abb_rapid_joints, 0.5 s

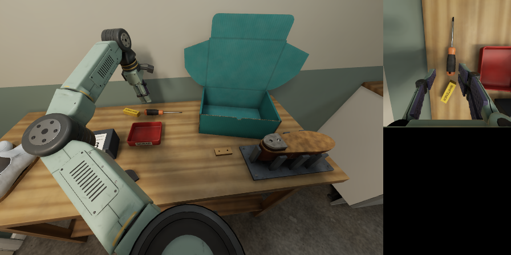R joints -55 99 74 70 81 97 73, 829 175 125, 15 -15 -98, -99 -1 -15, 50. Torso joints 618. Base. Head -4 46. Camera 236 -5 499, 69 -5 -72, -7 -100 0
MoveAbsJ [-55.4,99.1,74.2,69.6,80.7,97.3,72.5], vmax, fine, tool0;
g_MoveTo 50.1;
Set_torso [618.2];
Set_base [0.0,0.0,0.0];
Set_head [-3.9,46.1];

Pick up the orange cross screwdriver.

MoveAbsJ [-49.0,98.4,75.3,54.3,77.8,102.1,80.9], vmax, fine, tool0;
Set_base [-0.1,0.1,0.0];
Set_head [-4.0,46.0];
